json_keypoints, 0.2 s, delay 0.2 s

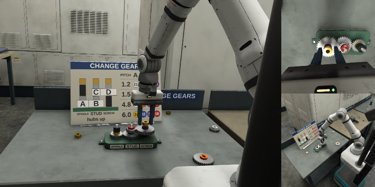R 510 194 951, -1 0 -100, -11 99 0, 34. Base. Camera -316 355 1306, 95 -16 -28, -15 -99 6
{"arm": {"points": [510.6, 194.1, 1071.3, 512.5, 166.9, 951.4, 506.9, 220.2, 951.2]}, "base": [0.0, 0.0, 0.000]}

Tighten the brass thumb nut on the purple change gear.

{"arm": {"points": [510.8, 193.4, 1070.8, 497.8, 179.3, 951.0, 522.6, 206.2, 950.7]}, "base": [0.1, 0.0, 0.000]}
